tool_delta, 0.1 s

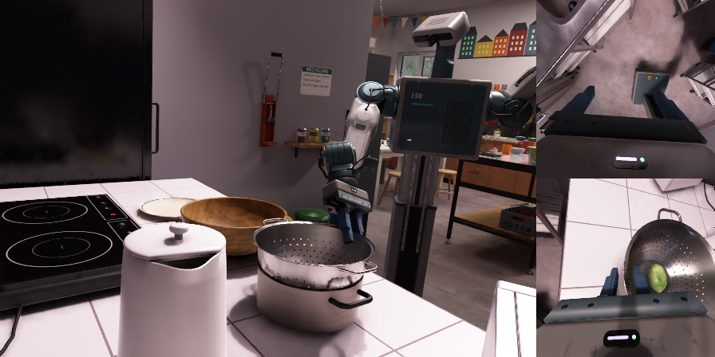R 202 287 807, 12 74 -66, -79 -34 -52, 26. L 904 84 1010, 0 100 0, -98 0 20, 110. Camera 413, 1 20 98, 100 -7 0

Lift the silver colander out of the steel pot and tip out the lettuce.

R500500515499500500500 L499500500500500500500
